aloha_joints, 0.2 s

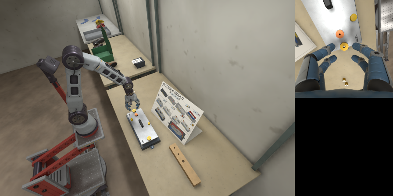R joints 3 14 130 1 36 -167, 687 -19 127, 0 1 -100, -96 29 0, 42, tips 18 -29 147, 18 29 147, -18 29 147, -18 -29 147. Torso joints 378. Base. Camera 539 -878 1035, 22 68 -69, 91 -41 -11
[0.055, 0.246, 2.273, 0.016, 0.622, -2.915, 0.34, 0.018, -0.029, 0.147, 0.018, 0.029, 0.147, -0.018, 0.029, 0.147, -0.018, -0.029, 0.147, 0.378, 0.000, 0.000, 0.000]

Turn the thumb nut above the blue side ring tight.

[0.047, 0.265, 2.298, -0.008, 0.563, -2.939, 0.33, 0.018, -0.030, 0.147, 0.018, 0.029, 0.147, -0.018, 0.028, 0.146, -0.018, -0.029, 0.147, 0.378, 0.000, 0.000, 0.000]
